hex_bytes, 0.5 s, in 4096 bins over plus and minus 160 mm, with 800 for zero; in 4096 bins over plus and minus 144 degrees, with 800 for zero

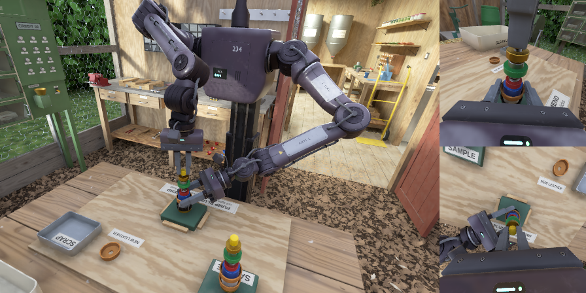R -89 351 539, 0 100 0, -100 0 -3, 15. L -92 450 537, -90 35 -28, -30 -1 95, 48. Base. Camera 540, 2 45 89, 100 -5 0

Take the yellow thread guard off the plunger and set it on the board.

7FB8696B6800800800EE0800800800800800800A08800800800
